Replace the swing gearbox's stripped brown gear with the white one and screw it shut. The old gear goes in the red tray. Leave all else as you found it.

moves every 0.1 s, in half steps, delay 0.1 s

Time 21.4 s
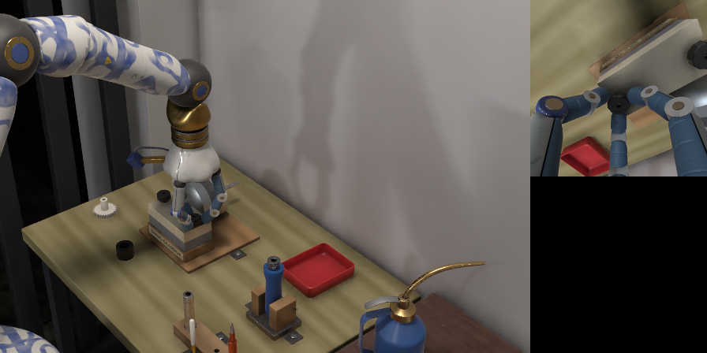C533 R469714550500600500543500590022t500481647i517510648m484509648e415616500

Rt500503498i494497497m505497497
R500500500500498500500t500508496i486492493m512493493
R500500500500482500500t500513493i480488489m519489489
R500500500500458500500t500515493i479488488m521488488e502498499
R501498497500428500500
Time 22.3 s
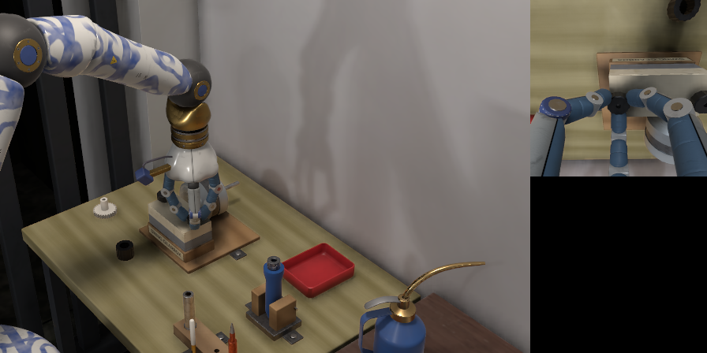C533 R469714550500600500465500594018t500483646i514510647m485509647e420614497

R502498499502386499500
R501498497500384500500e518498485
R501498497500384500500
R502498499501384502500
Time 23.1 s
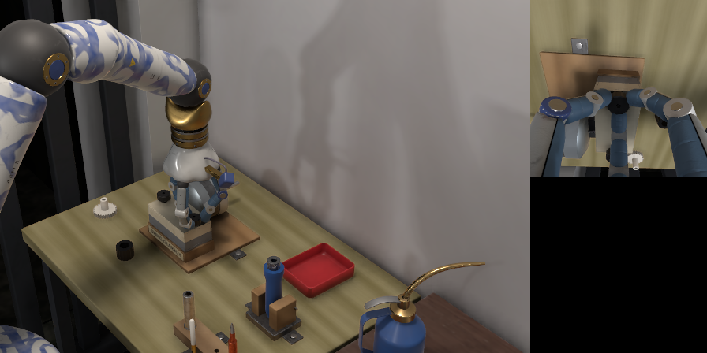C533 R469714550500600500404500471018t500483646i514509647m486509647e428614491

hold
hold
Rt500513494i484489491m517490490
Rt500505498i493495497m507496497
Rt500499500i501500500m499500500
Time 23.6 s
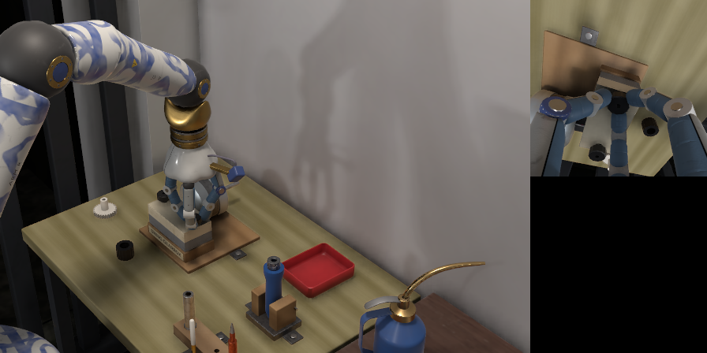C533 R469714550500600500411500453022t500481647i516510647m484510647e429614490

Rt500499500i501500500m499500500
Rt500498500i501501500m499501500
Ri501501499m499501499
Rt500496499i503502499m496502499
Rt500492499i507503499m493504499
Rt500493500
Rm496502500
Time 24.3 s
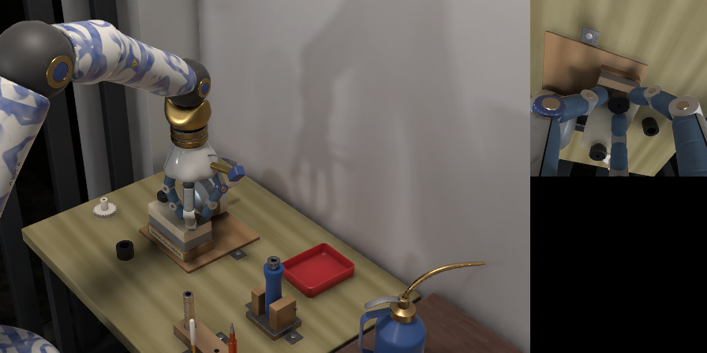C533 R469714550500600500411500454030t500477646i519512646m480512646e429614490

R497500499
R486500502e487498506
R469500505
R460500503
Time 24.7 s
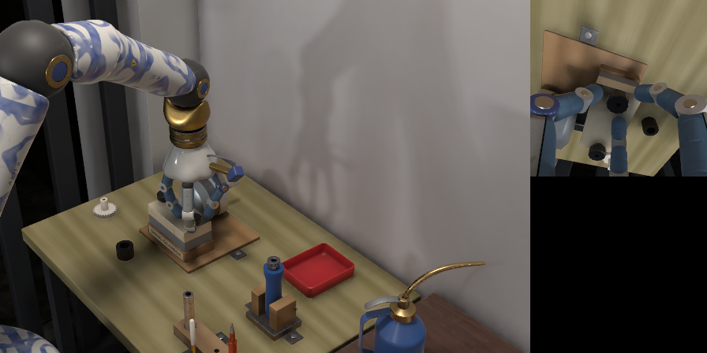C533 R468714550500600500411500454039t500473647i524514646m477514646e428613490

R456500496
R462500480t500503499
R474500463
R499500454t500507498
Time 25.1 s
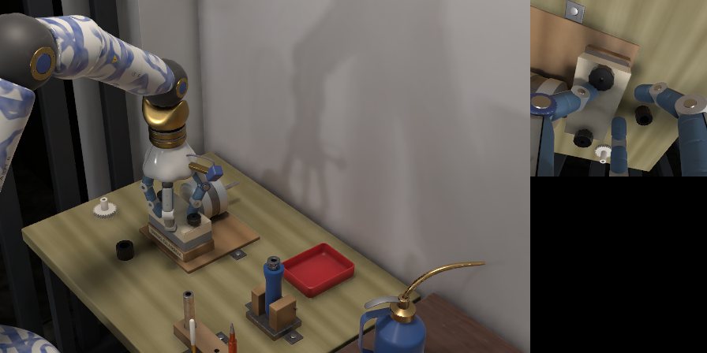C533 R459714550501600501412501453042t500468648i524514646m477514646e423610489

R523500459
R537500479498500501500
R542500501t500498501
R536500521
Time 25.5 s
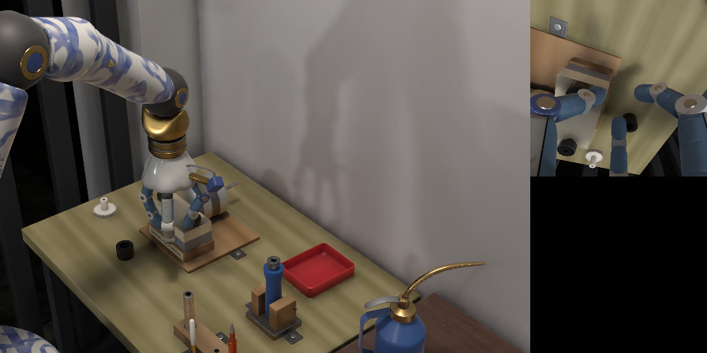C533 R463714543500600500412500453035t500478645i524514646m477514646e425609486

R524500538t500494502
R498500543t500493502
R474500540t500495502
R462502517
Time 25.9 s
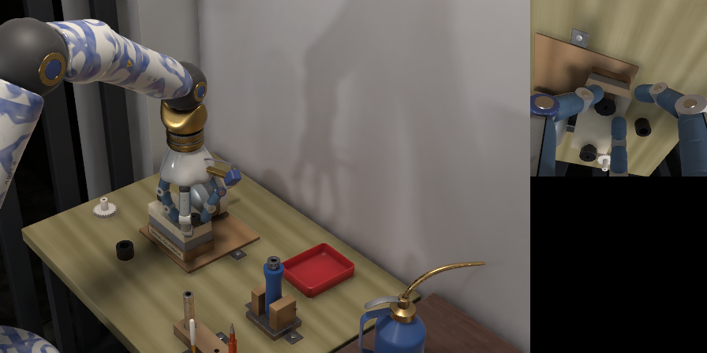C533 R467714548500600500411500453039t500472647i524514646m477514646e427612489

R457502498t500501500
R464500475t500503499
R480500461t500506499
R508500455t500506498
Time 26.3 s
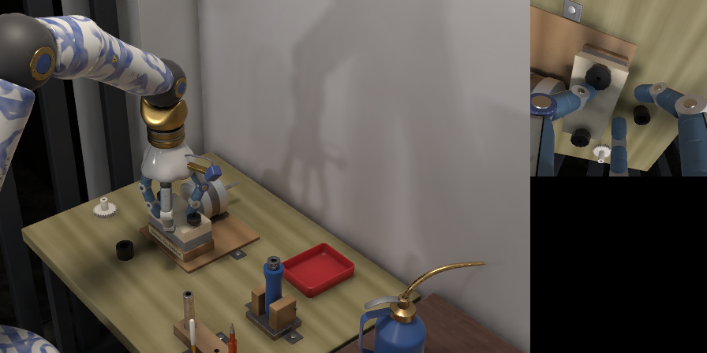C533 R459714550500600500412501452042t500467648i524514646m477514646e423610488

R531498457t500505499
R542498485
R544500509t500498501
R532502527t500496501
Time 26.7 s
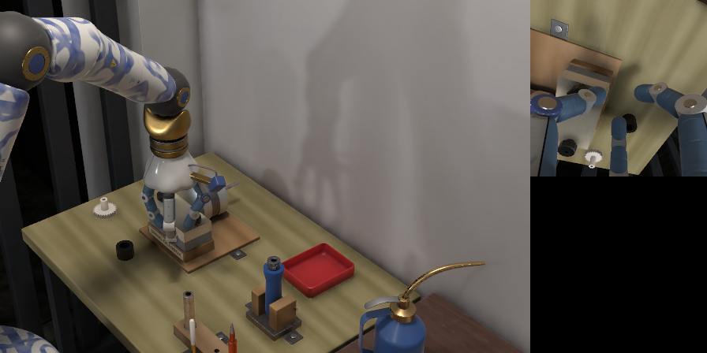C533 R463714543500600500412500453036t500477645i524514646m477514646e424609485

R515500542t500494501
R489500543t500494501
R467500533t500497501e484504518
R458500508e476492505
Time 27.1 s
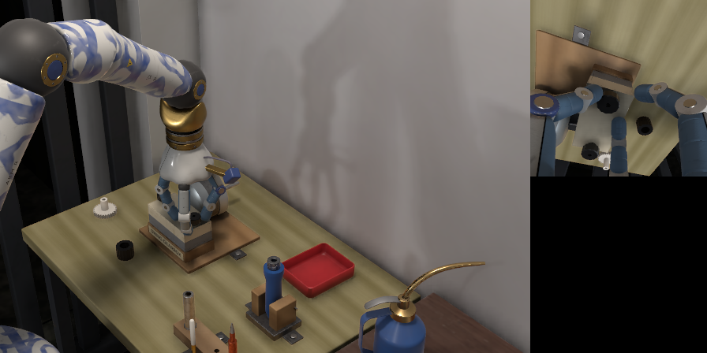C533 R466714549500600500412500453040t500471647i524514646m477514646e427612489

R457500489t500502500
R471500469t500504499
R489500457t500506498
R517500455t500505499
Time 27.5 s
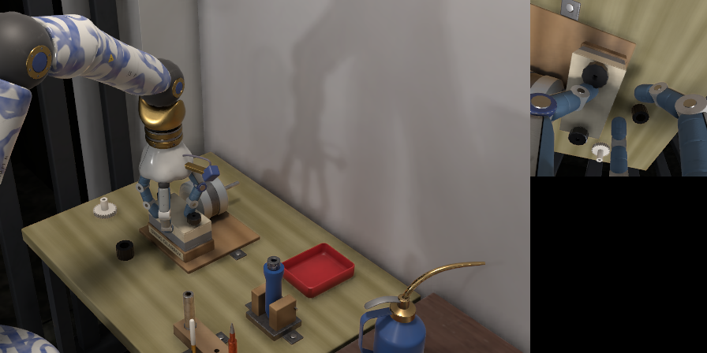C533 R458714549500600500412500452042t500469648i524514646m477514646e422610488

R537498470t500501500
R543500493
R542500514
R527500534t500495502
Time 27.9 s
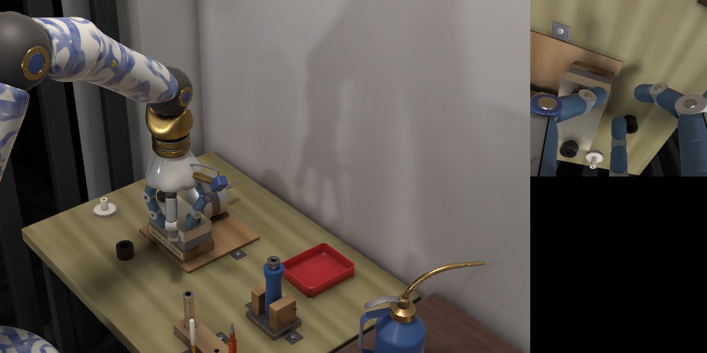C533 R464714543500600500412500453035t500478645i524514646m477514646e425610486

R507500543t500494502
R482500541t500495501
R465502525
R459500501
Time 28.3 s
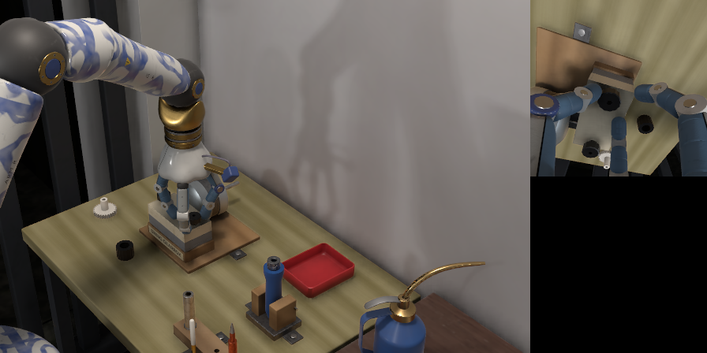C533 R466714550500600500412500453040t500470647i524514646m477514646e426612490

R460498481t500503500
R477498464t500505499
R499500454t500508498
R526500460t500504499
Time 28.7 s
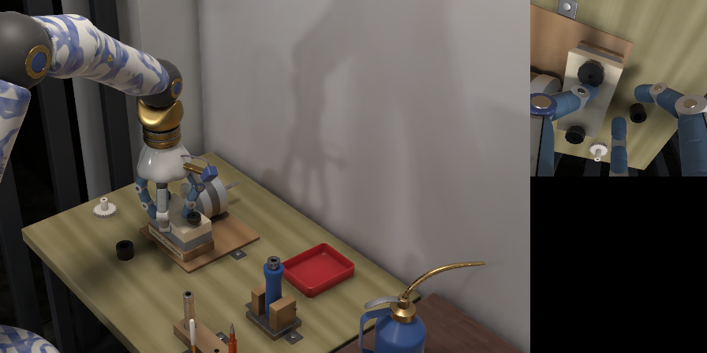C533 R457714548500600500412500452040t500470647i524514646m477514646e422609487

R540500477
R545500502t500498501
R539500522t500496501
R520500539t500494502
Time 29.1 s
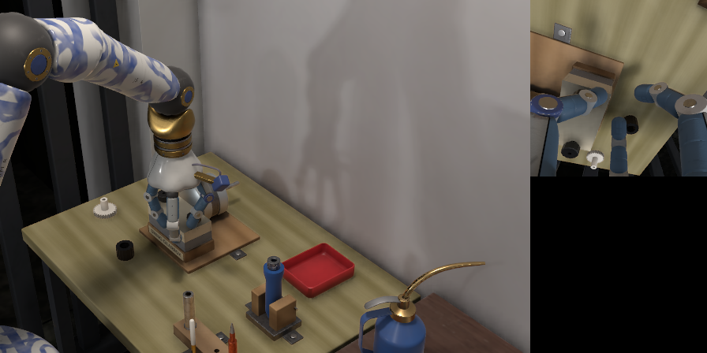C533 R464714543500600500412500453035t500478645i524514646m477514646e425609485

R498500545t500493502
R473500537
R462500517
R460500494e476484496
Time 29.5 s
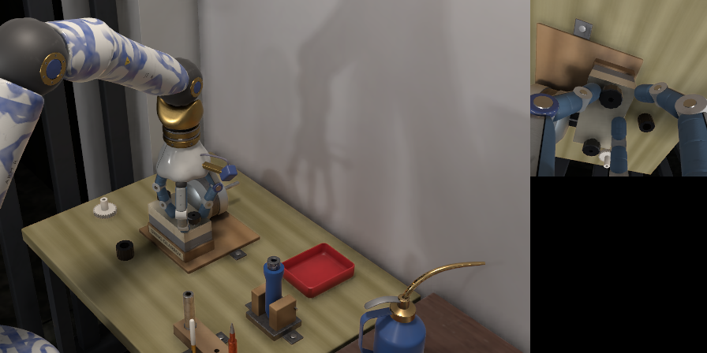C533 R465714550500600500412500453041t500470647i524514646m477514646e426612490

R466500474t500503499e475478485
R486498460t500503499e485480476
R508500455t500503499e495486476
R530500469
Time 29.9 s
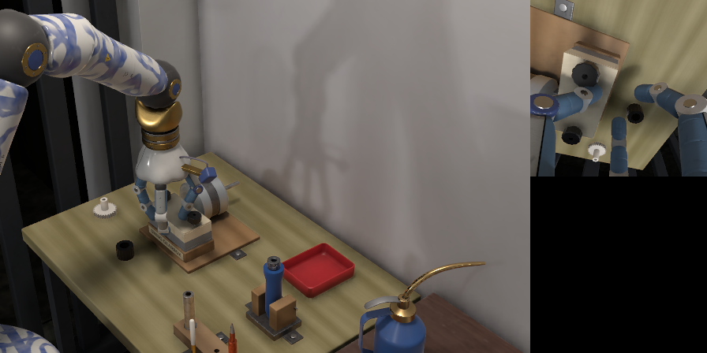C533 R458714547500600500412500453039t500473646i524514646m477514646e422609487

R541500488t500499501
R541500512t500498501
R535500528
R524500538t500497501
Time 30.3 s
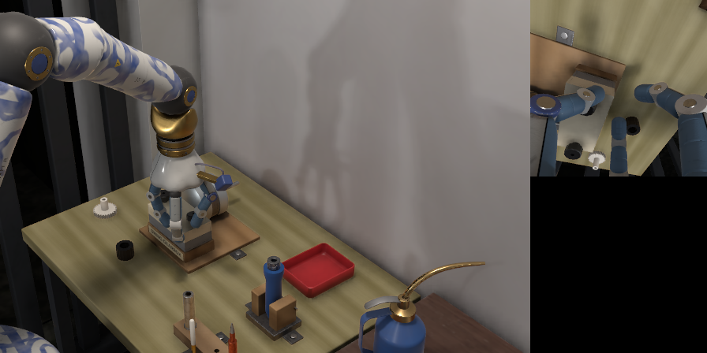C533 R465714543500600500412500453038t500475646i524514646m477514646e425610486

R517500536
R510498522
R503500507t500500499
hold
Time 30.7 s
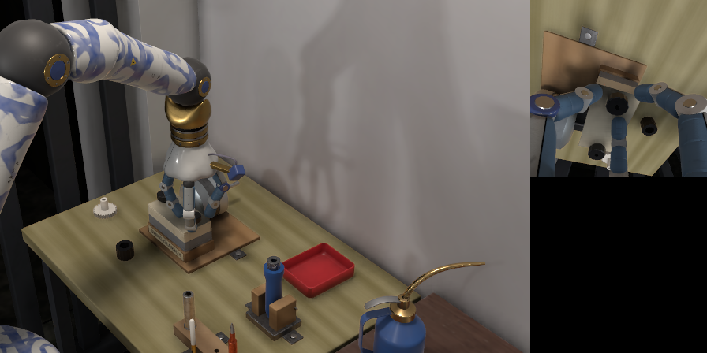C533 R469714550500600499412500453039t500472647i524514646m477514646e428614491

R500500500t500501500
Rt500502500i498499500m502499500
Rt500504500i496498500m504498500
Rt500505500
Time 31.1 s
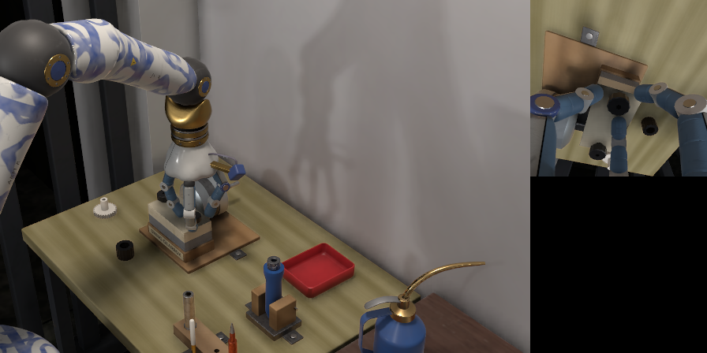C533 R469714550500600500412500453037t500473646i523513646m477513646e428614491

Rt500504500i496498500m504497500
Rt500504500i496498500m504497500
Rt500504500i496498500
Rt500504500i496498500m504498500
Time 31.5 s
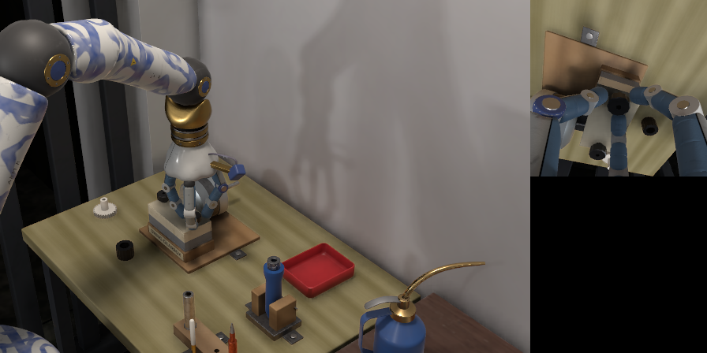C533 R469714550500600500412500453026t500479646i518511646m482510646e428614491

Rt500504500i496497500m504498500
Rt500504500i496497500m499500500
Rt500503499i496497498m505497498
Rt500508495i489493493m512493493
Rt500510495i487492492m515491492
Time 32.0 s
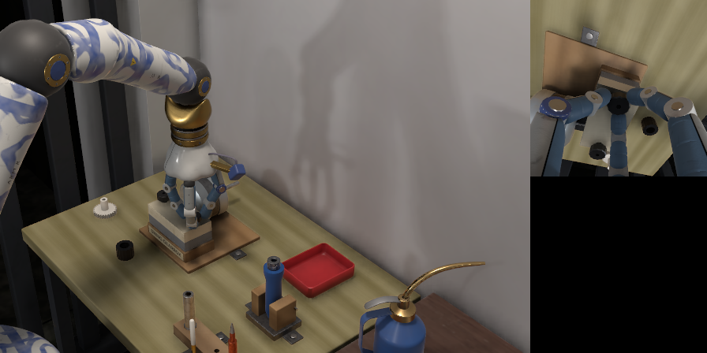C533 R469714550500600500412500453021t500482647i516509647m483510647e428614491

Ri488493493m513492493
R500498500500492500500
R500496500500484500500i489493494
R500494500500474500500
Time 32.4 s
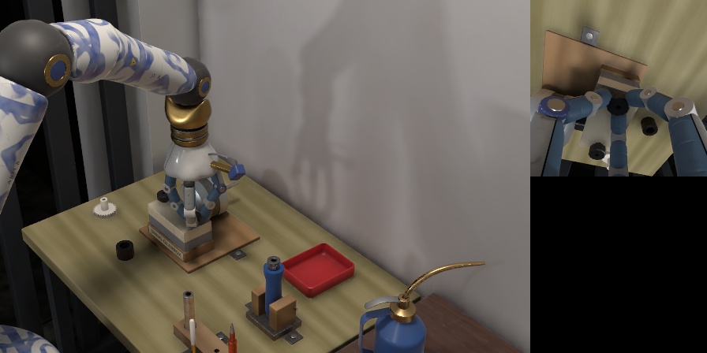C533 R469714550500600500413500451019t500483646i514509646m484509646e428614491

R500494500500468500500
R500496500500470500500
R500496500500478500500
R502496499500488500500
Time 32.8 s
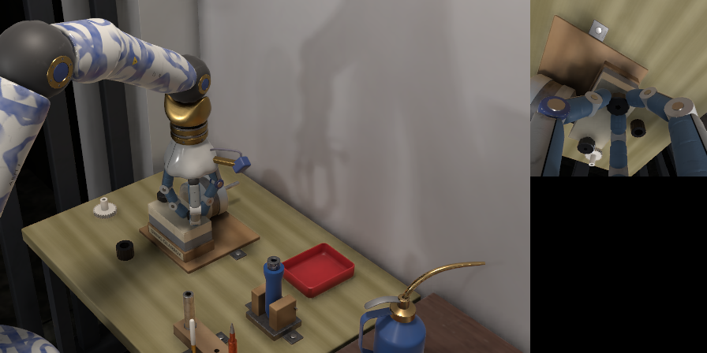C533 R469713550500600500424500435019t500482646i514509646m484509646e429613489

R500498500
hold
hold
R500488500
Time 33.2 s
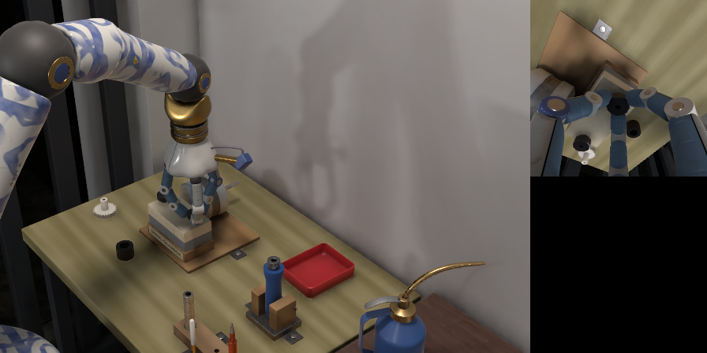C533 R469712550500600500428500431019t500483646i514509646m484509646e429613489

R501476497501502502500
R504464494500518500500
R509464487500540500500
R521486469500566500500
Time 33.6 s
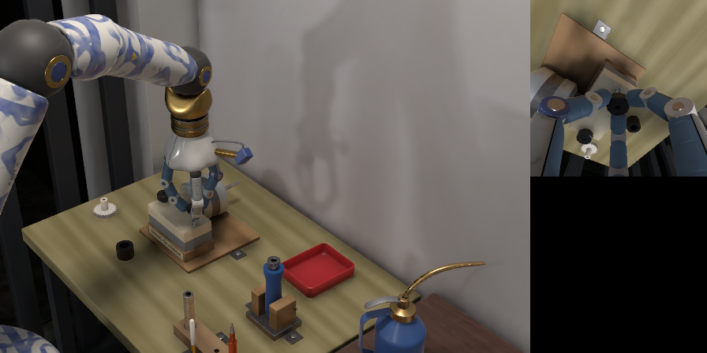C533 R469708550500600500424500434019t500482646i514509646m484509646e428612488

R534512449500586500500t500511494i488491493m514492492
R539544441498594501500t500513493i486490491m516491491e500502500
R538566443498594501500t500514493i484489490m518490490e507510510
R531576453500596500500m517489490e513516518
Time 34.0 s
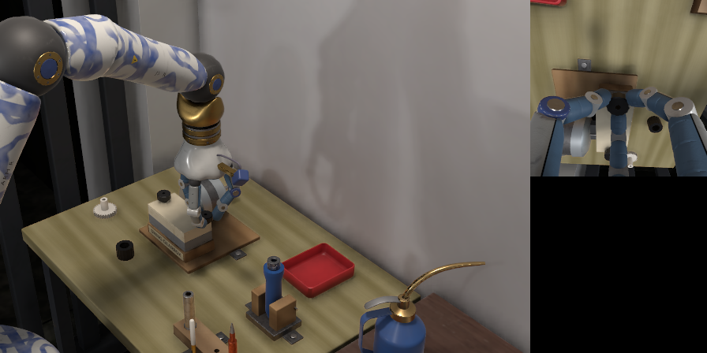C533 R476712539500600500400500494018t500483646i514509646m485509646e428612487

R526574460499592498500
R515560475499576498500
R508544488499556498500
R502532495500530500500
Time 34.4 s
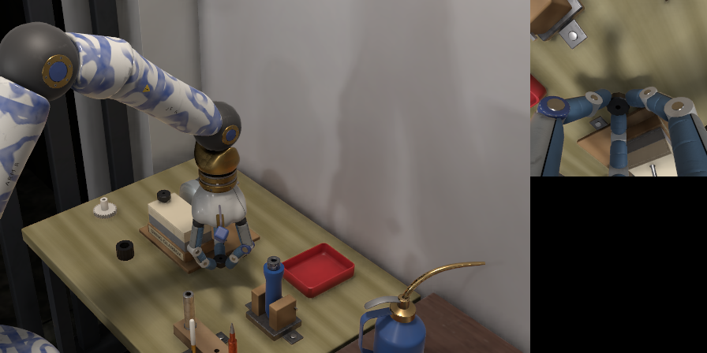C533 R481726532500600500414500551018t500483646i514509646m485509646e430615491

R501526497t500512494i487491492m514491492
R500520500t500510495i490493494m511492494
R500514500t500507497i492494496m508494496
R500508500t500503499i497498499m503498499
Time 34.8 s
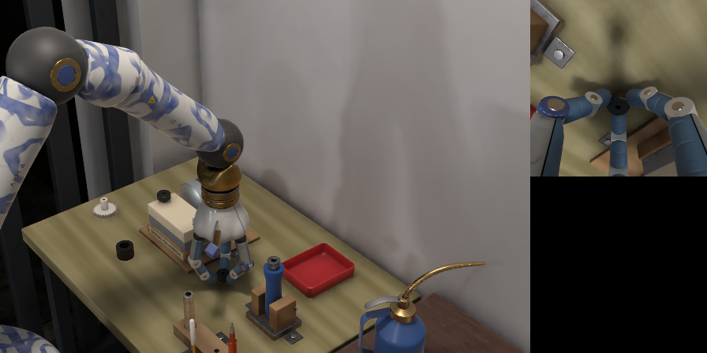C533 R481731532500600500419500558019t500482646i515509646m485509646e432617492

R500504500t500500499i500501500m500501500
Rt500499500i501501500m499501500
Rt500499500i501501500
R500500500t500498500i502501499m499501499
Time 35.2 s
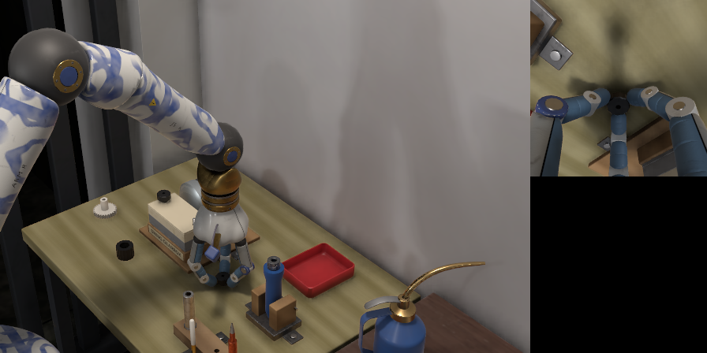C533 R481732532500600500419500558022t500481646i516510646m483510646e432617493

Rt500495500i505502500m496502500
Rt500495500i505502500m495503500
R500486500
R500468500500502500500
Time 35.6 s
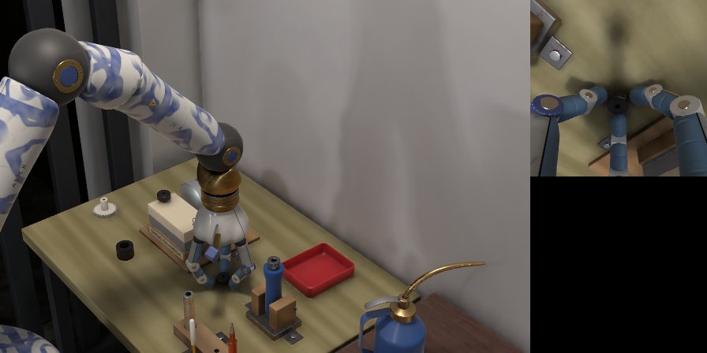C533 R481732532500600500419500558031t500476646i520512646m480512646e432617493

R497448503500512500500
R492434510500528500500t500499500
R478426530498548501500
R464424547498566501500
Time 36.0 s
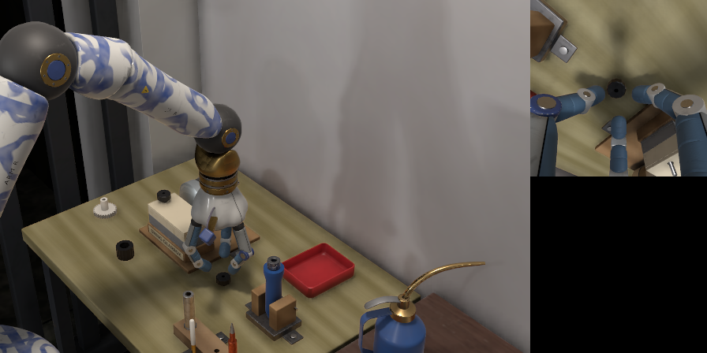C533 R480722533500600501425500566034t500475646i521512646m478513646e428613490

R453434565500574500500
R444448574500576500500e452502529
R442462579498576501500e456510538
R440472585498578501500e460516542
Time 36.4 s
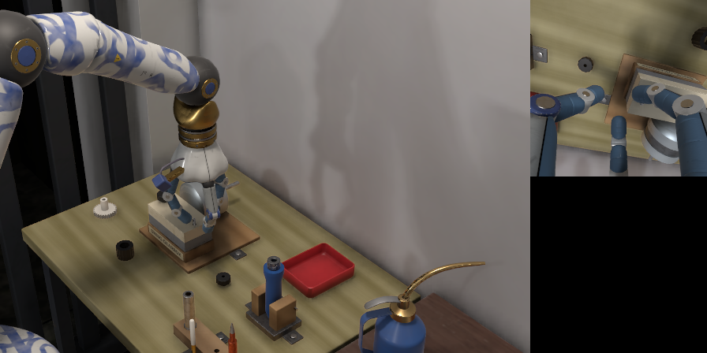C533 R471709545500600500466500594035t500474646i522512646m478513646e419611493

R441482582500578500500
R444492579500576500500
R456500562500564500500
R469506543500548500500
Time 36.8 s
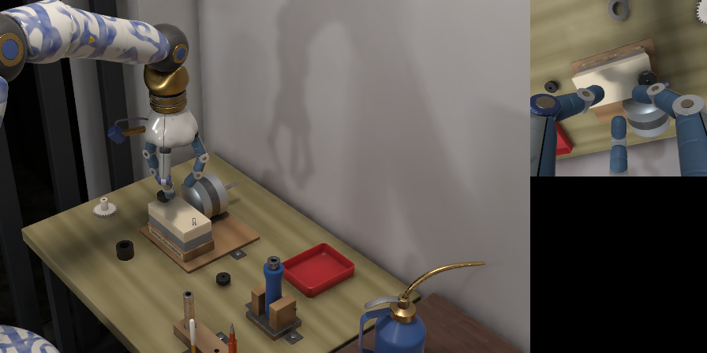C533 R459704562500600499521501598035t500474646i522512646m478513646e411615502

R483506521503528501500
hold
hold
R500498500500500500500
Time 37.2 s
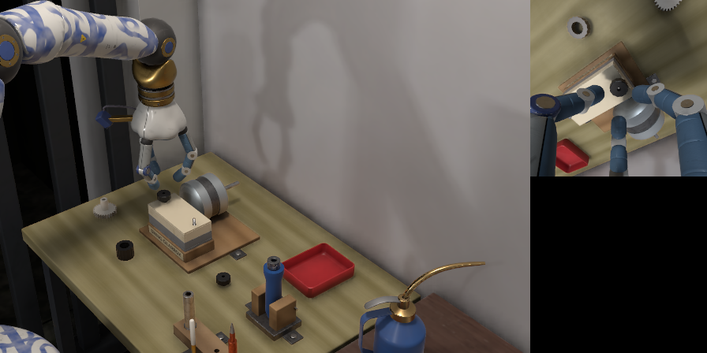C533 R454705568500600500543500590035t500474646i522512646m478513646e408618505

hold
hold
R502508499
R502518499
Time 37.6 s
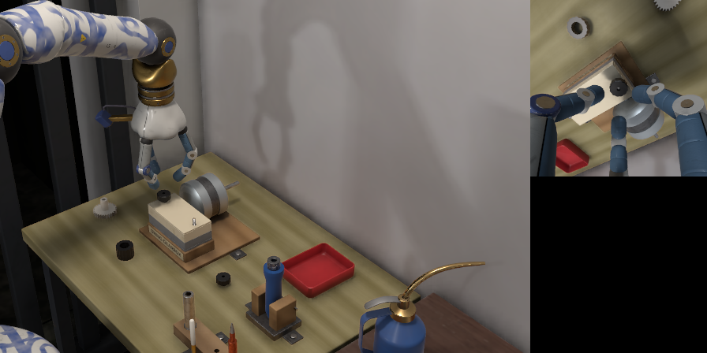C533 R454705568500600500543500590035t500474646i522512646m478513646e408618505

R500528500
R500532500
R500528500
R500520500
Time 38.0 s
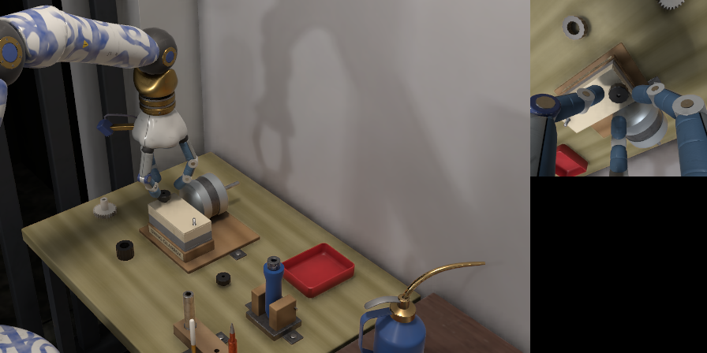C533 R454710568500600500543500590035t500474646i522512646m478513646e409619507

R499514498
R499512498t500502500i499499500m501499500
R500508500t500504500i497498500m503498500
R502504499
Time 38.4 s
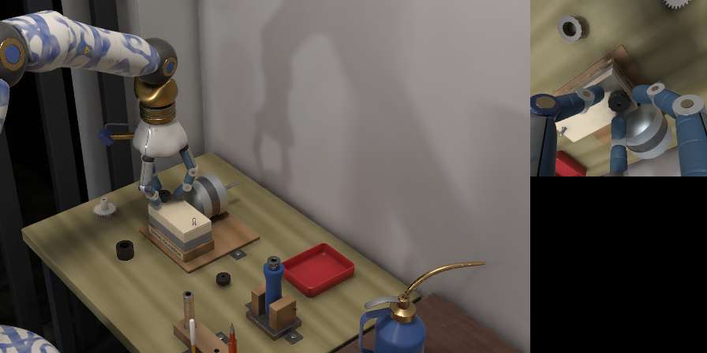C533 R454714568500600500543500590034t500475646i521512646m478513646e409620508

R502502499t500504500i497498500m503498500
Rt500504500i496498500m503498500
Rt500504500m503498500
Rt500504500i501501500m504498500
